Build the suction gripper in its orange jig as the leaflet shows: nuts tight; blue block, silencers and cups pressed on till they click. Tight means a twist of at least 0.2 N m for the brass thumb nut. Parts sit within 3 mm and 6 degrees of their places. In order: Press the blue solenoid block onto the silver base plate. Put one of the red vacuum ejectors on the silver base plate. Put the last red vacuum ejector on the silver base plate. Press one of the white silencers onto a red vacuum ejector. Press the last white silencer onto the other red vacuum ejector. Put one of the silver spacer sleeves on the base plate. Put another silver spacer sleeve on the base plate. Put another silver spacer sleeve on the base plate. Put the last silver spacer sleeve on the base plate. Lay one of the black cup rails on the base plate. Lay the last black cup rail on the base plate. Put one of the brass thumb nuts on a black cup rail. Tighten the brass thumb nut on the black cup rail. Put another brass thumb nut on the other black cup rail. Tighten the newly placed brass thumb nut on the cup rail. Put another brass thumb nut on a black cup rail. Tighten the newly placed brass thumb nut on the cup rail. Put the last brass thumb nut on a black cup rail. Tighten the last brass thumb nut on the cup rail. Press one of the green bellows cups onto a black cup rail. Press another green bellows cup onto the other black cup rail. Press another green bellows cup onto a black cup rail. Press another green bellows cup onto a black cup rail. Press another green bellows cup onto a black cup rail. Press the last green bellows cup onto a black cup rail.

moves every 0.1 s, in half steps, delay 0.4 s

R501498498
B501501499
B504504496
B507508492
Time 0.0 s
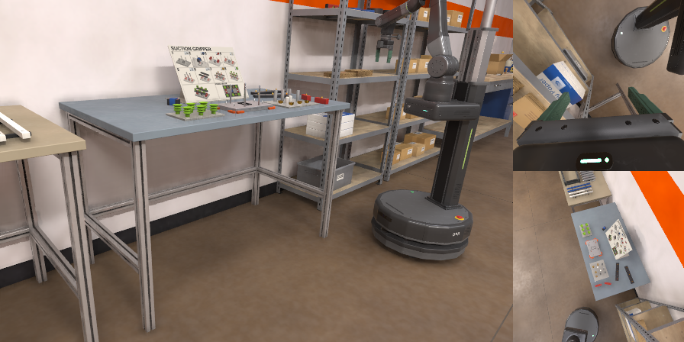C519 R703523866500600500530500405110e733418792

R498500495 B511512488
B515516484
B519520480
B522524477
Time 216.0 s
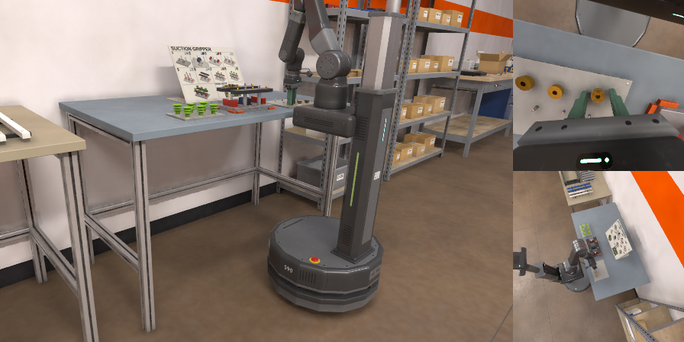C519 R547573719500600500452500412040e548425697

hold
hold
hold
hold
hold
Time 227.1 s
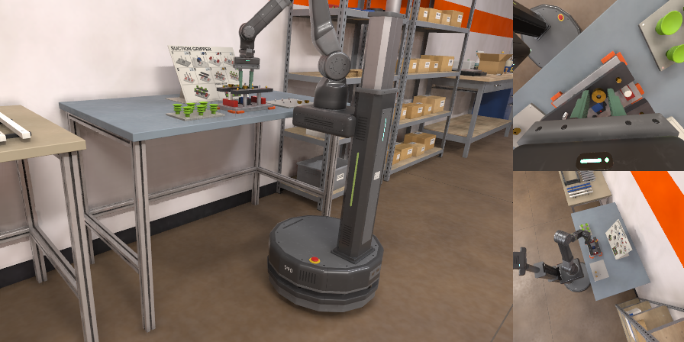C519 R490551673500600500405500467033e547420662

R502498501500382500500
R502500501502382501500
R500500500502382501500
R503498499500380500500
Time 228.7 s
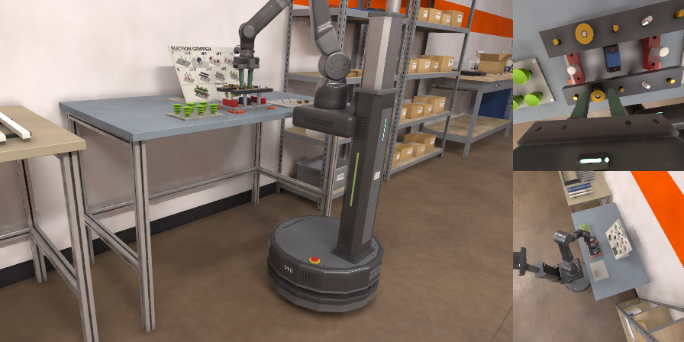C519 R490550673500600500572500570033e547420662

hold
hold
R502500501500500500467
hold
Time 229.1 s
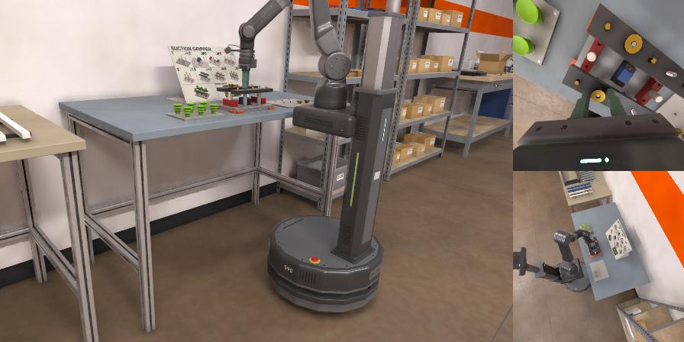C519 R490550673500600500515500599033e547420662

hold
hold
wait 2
R502498501499528502500
R502498501499576502500
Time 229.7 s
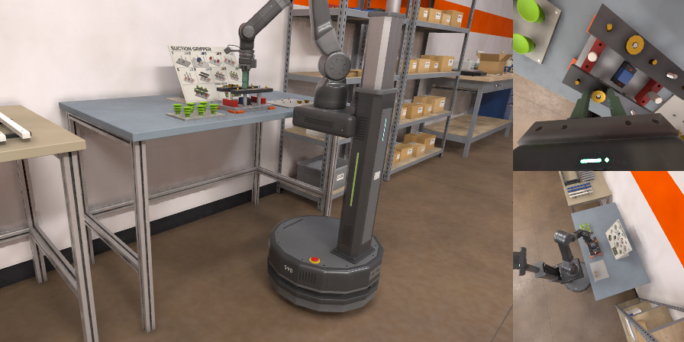C519 R490550673500600500515499599032e547420662

R502498501500608500500
R502498501498616499500
R502498501500618500500
R502498501500620500500
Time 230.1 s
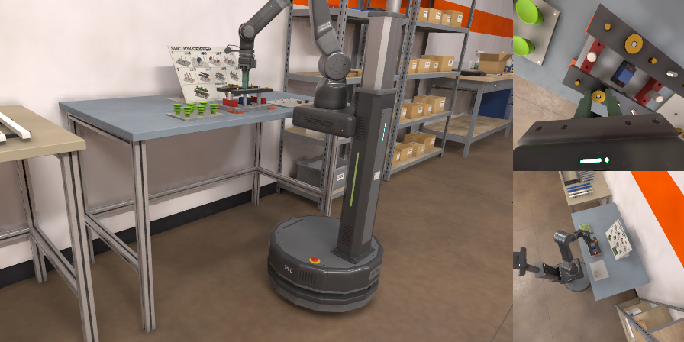C519 R490550673500600500523500597025e547420662

R502498501499620502500
R502498501500618500500
R502498501500618500500
R502498501500620500500
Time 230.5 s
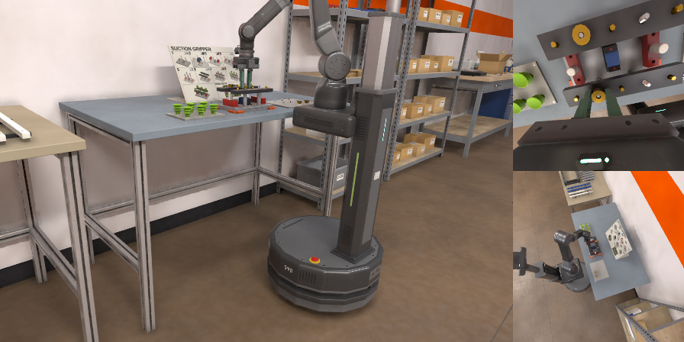C519 R490551673500600500588500548025e547420662

R502498501500620500500
R502498501500618500500
R502498501500618500500
R502498501500620500500
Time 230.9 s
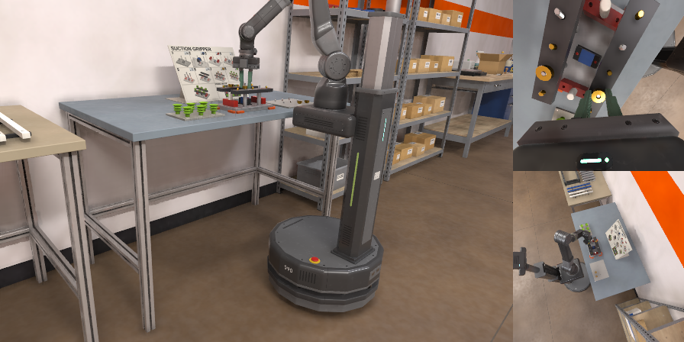C519 R490551673500600500592500461025e547420662

R502498501500620500500
R502498501500618500500
R502498501500618500500
R502498501500620500500
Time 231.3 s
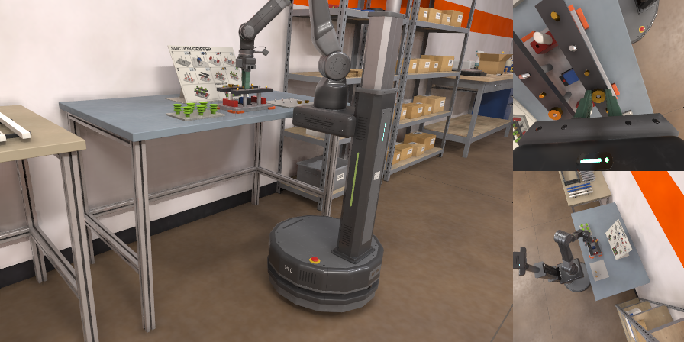C519 R490551673500600500527500404025e547420662

R502498501500620500500
R502498501500618500500
R502498501500618500500
R502498501500620500500
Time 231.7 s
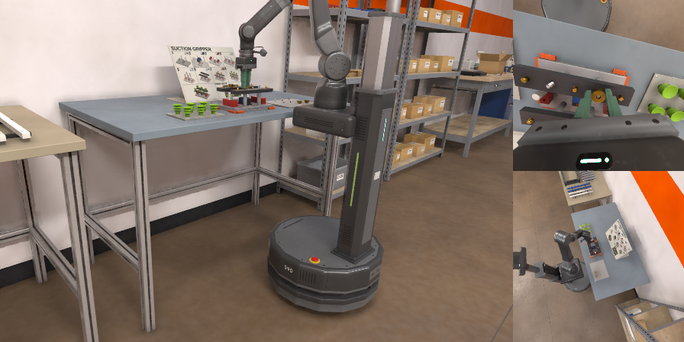C519 R490551673500600500442500418025e547420662

R502498501500620500500
R502498501500618500500
R502498501500618500500
R502498501500620500500
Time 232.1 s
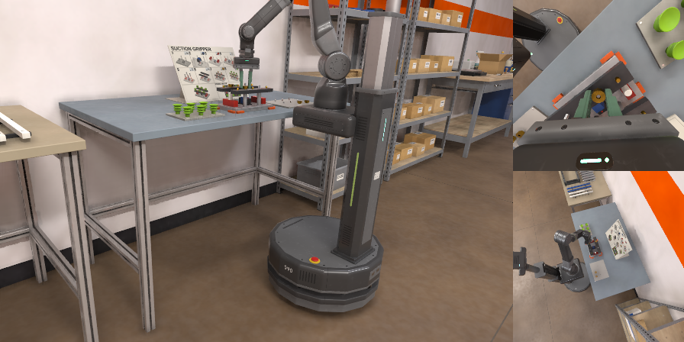C519 R490551673500600500400500494025e547420662

R502498501500592500500
R502498501500544500500
R502498501500512500500
hold
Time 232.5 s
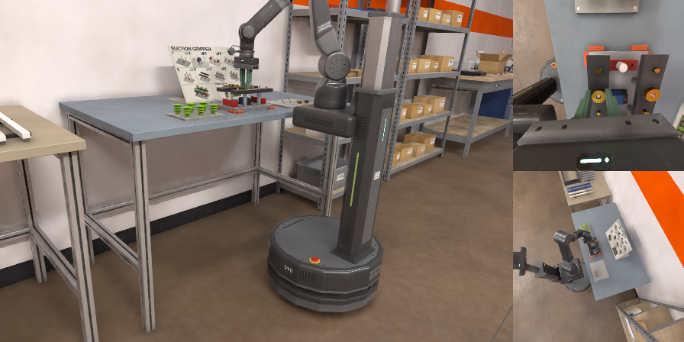C519 R490551673500600500433500574025e547420662

hold
R502498501500500500510
R502498501500500500508
hold
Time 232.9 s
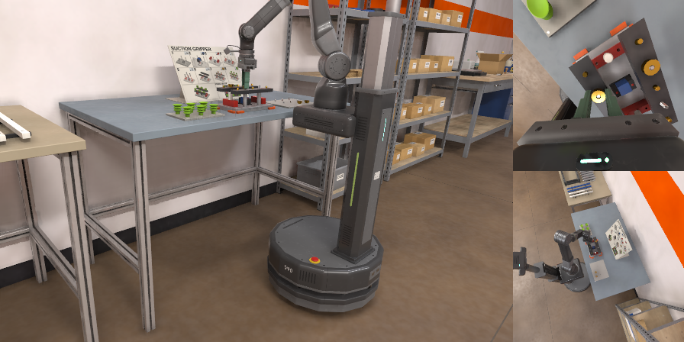C519 R490551673500600500470500595025e547420662

hold
hold
hold
R502500501500474500500
R504500502500430500500
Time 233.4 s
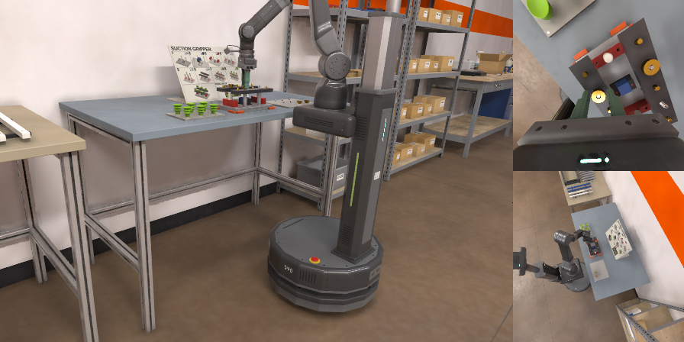C519 R490551673500600500470500595033e547420662

R502500501500400500500
R502498501500392500500
R502498501500390500500
R502498501500390500500
R502500501500390500500
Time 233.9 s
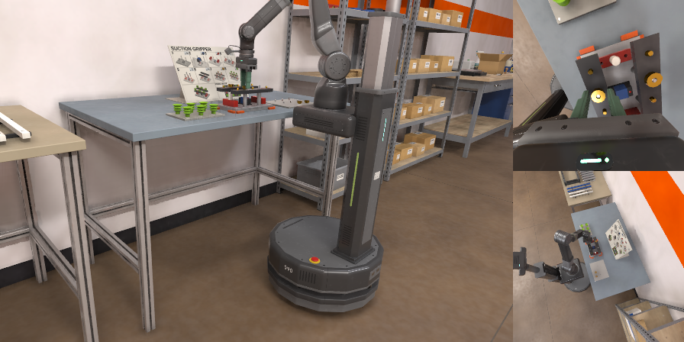C519 R490551673500600500439500580033e547420662

R502500501500390500500
R502500501500390500500
R502498501500388500500
R502498501500388500500
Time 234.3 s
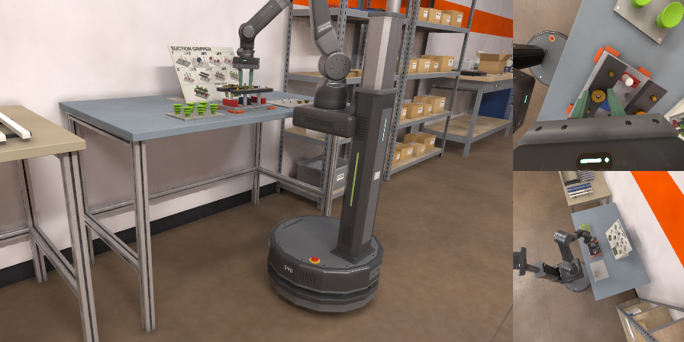C519 R490551673500600500400500509033e547420662

R502498501500390500500
R502500501500390500500
R502500501500390500500
R502500501500390500500
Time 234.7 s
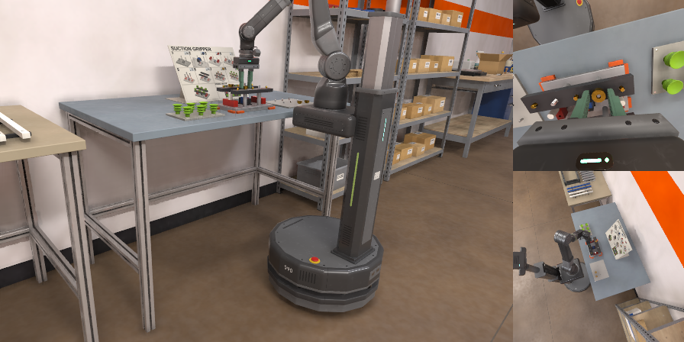C519 R490551673500600500426500432033e547420662

R502498501500390500500
R502498501500390500500
R502498501500390500500
R502500501500390500500
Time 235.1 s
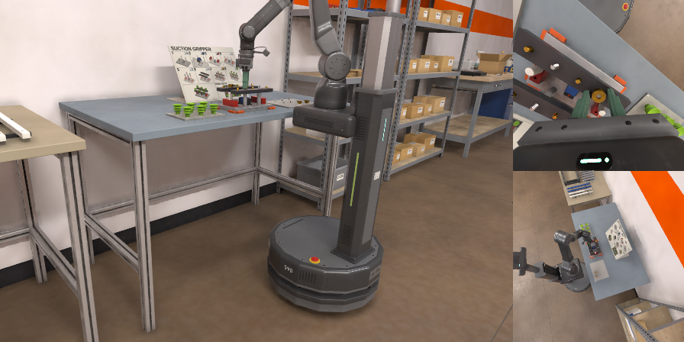C519 R490551673500600500500500400033e547420662

R502500501502390501500
R502498501502388501500
R503498499500388500500
R501500498500390500500
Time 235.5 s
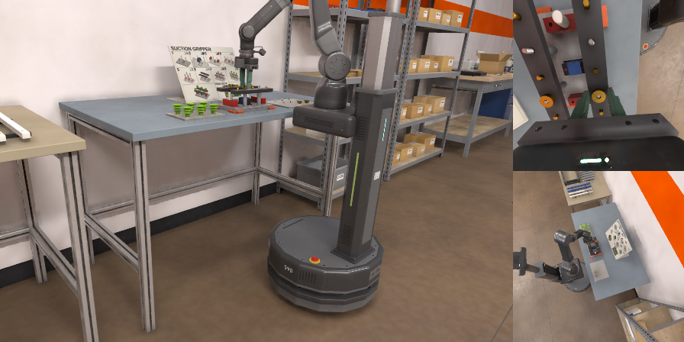C519 R490551673500600500574500433033e547420662

R500500500500390500500
R502498501500390500500
R502498501500390500500
R502500501500390500500
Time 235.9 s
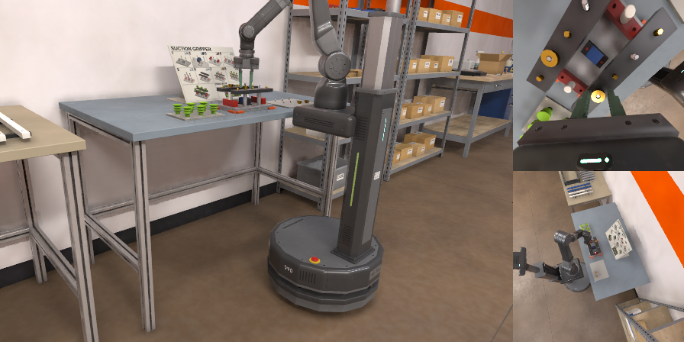C519 R490551673500600500599500510033e547420662

R502500501500390500500
R502498501500414500500
R502498501500458500500
hold
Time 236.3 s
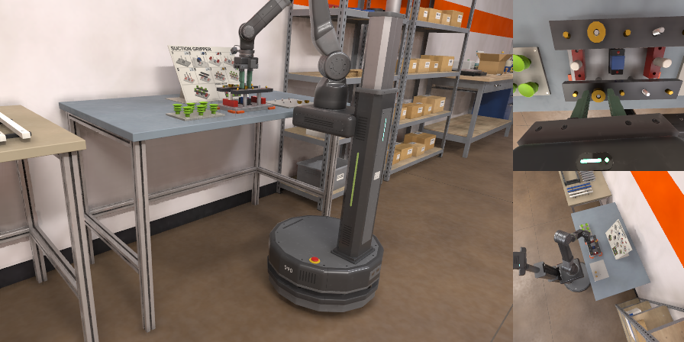C519 R490551673500600500560500580033e547420662

hold
R502500501499500502467
hold
hold
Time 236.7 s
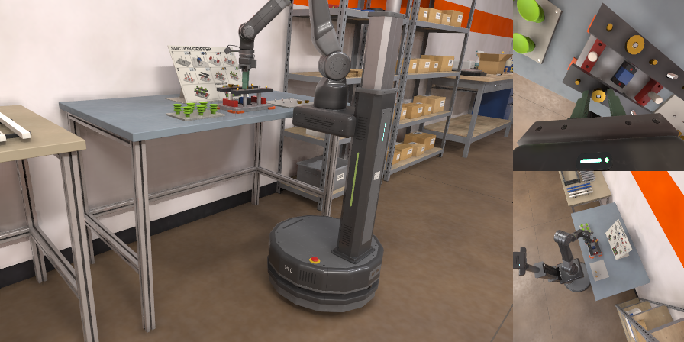C519 R490551673500600500514500599033e547420662

hold
hold
hold
R502498501500508500500
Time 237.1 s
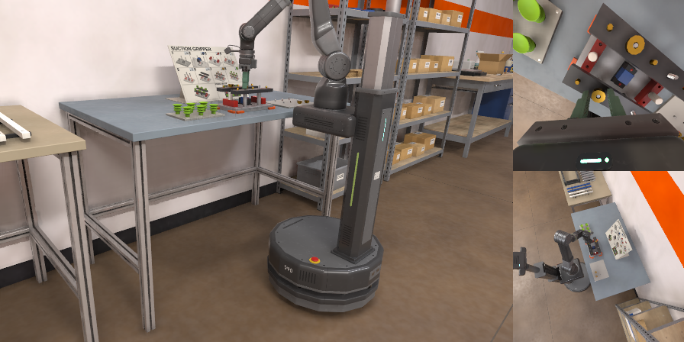C519 R490551673500600500514500599033e547420662

R502498501500546500500
R502498501500588500500
R502498501500608500500
R502498501500610500500
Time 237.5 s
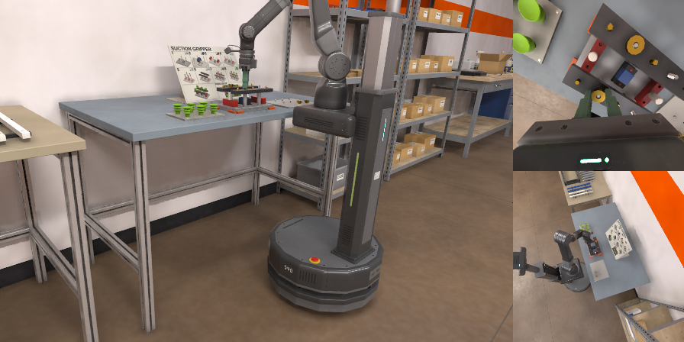C519 R490551673500600500515500599024e547420662

R502498501500610500500
R502498501500610500500
R502498501498610499500
R502498501498610499500
